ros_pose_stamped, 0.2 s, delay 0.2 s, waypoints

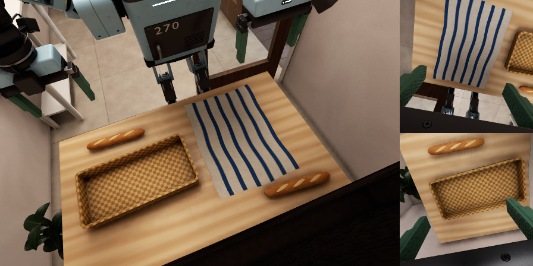R 445 -366 379, 2 0 -100, 0 100 0, 110. L 520 88 423, 2 0 -100, 0 -100 0, 110. Base. Camera 831 -157 736, -48 11 -87, 35 93 -7
right_pose: {position: {x: 0.4449, y: -0.3657, z: 0.3795}, orientation: {x: 0.000, y: 1.000, z: -0.001, w: 0.009}}
right_gripper: {position: 0.1100}
left_pose: {position: {x: 0.5203, y: 0.0880, z: 0.4226}, orientation: {x: -1.000, y: 0.000, z: -0.008, w: 0.000}}
left_gripper: {position: 0.1100}
base: {forward: 0.0000, left: 0.0000, turn_left: 0.000}

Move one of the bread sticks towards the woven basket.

right_pose: {position: {x: 0.4468, y: -0.3665, z: 0.3855}, orientation: {x: 0.000, y: 1.000, z: 0.000, w: 0.000}}
left_pose: {position: {x: 0.5248, y: 0.0884, z: 0.4266}, orientation: {x: -1.000, y: -0.001, z: 0.000, w: 0.000}}
